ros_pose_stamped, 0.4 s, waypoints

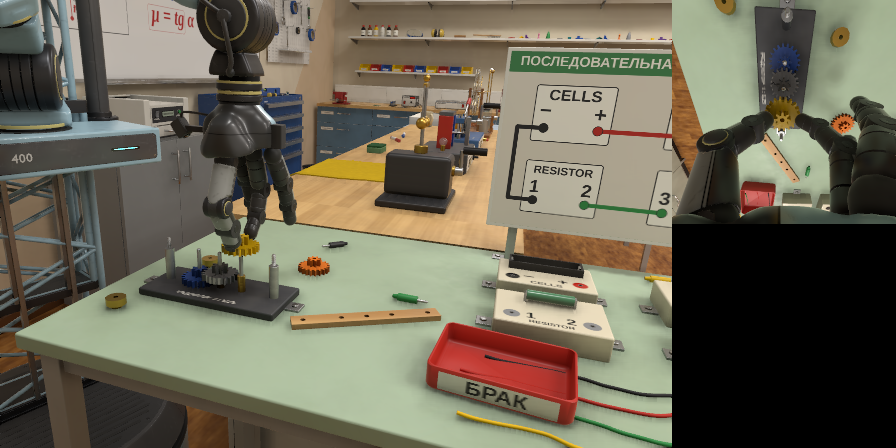R 695 47 928, -1 0 -100, -36 93 0, 29, tips 0 -26 176, 30 95 176, 0 26 179, -30 99 175. Camera 1235 -385 1148, -62 73 -29, 76 65 3
pose: {position: {x: 0.6950, y: 0.0465, z: 0.9279}, orientation: {x: 0.185, y: -0.983, z: 0.000, w: 0.004}}
gripper: {position: 0.0287}
thumb: {thumb_x: 0.0000, thumb_y: -0.0264, thumb_z: 0.1760}
index: {index_x: 0.0303, index_y: 0.0946, index_z: 0.1763}
middle: {middle_x: 0.0000, middle_y: 0.0256, middle_z: 0.1787}
ring: {ring_x: -0.0303, ring_y: 0.0986, ring_z: 0.1748}

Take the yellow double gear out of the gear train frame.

pose: {position: {x: 0.6952, y: 0.0437, z: 0.9392}, orientation: {x: 0.141, y: -0.990, z: -0.001, w: 0.004}}
gripper: {position: 0.0142}
thumb: {thumb_x: 0.0000, thumb_y: -0.0208, thumb_z: 0.1744}
index: {index_x: 0.0303, index_y: 0.0949, index_z: 0.1761}
middle: {middle_x: 0.0000, middle_y: 0.0157, middle_z: 0.1759}
ring: {ring_x: -0.0303, ring_y: 0.0951, ring_z: 0.1755}
